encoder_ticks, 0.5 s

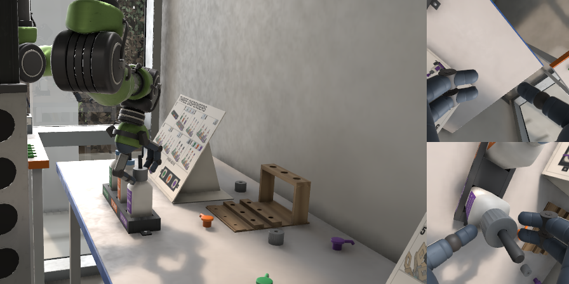R joints -39 -31 117 10 -104 29, 231 -105 124, 34 7 -94, 92 17 34, 47, tips 0 -33 129, 12 31 130, -12 31 131. L joints 18 -7 118 -42 -107 -102, 367 385 243, 0 0 -100, -34 94 0, 45, tips 0 32 130, 12 -31 131, -12 -31 131. Torso joints 817. Base. Camera -479 -1051 464, 69 69 -20, 71 -70 5
1605,1698,3382,2160,869,2382,47,0,-33,129,12,31,130,-12,31,131,2248,1968,3385,1569,829,888,45,0,32,130,12,-31,131,-12,-31,131,817,0,0,2048

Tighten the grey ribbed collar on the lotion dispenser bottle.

1631,1704,3380,1887,898,1525,48,0,-33,129,12,32,130,-12,32,131,2248,1968,3385,1569,829,888,45,0,32,129,12,-31,130,-12,-31,130,817,0,0,2048
